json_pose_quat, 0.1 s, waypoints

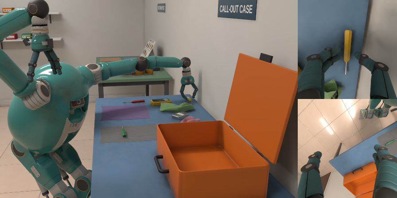R 306 -426 1180, 0 0 -100, 0 100 0, 126, tips 0 -75 146, 12 74 147, -12 74 147. L 554 694 833, 13 7 -99, 87 47 14, 35, tips 0 27 145, 12 -25 147, -12 -25 147. Base. Camera 1117 -1382 1419, -37 89 -27, 92 38 -1
{"right": {"position": [0.306, -0.426, 1.180], "rotation": [0.000, 0.000, 1.000, 0.000], "gripper": 0.126, "thumb": [0.000, -0.075, 0.146], "index": [0.012, 0.074, 0.147], "middle": [-0.012, 0.074, 0.147]}, "left": {"position": [0.554, 0.694, 0.833], "rotation": [0.037, 0.513, 0.855, 0.061], "gripper": 0.035, "thumb": [0.000, 0.027, 0.145], "index": [0.012, -0.025, 0.147], "middle": [-0.012, -0.025, 0.147]}, "base": [0.000, 0.000, 0.000]}

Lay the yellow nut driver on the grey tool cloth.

{"left": {"position": [0.554, 0.694, 0.828], "thumb": [0.000, 0.027, 0.146], "middle": [-0.012, -0.024, 0.147]}}
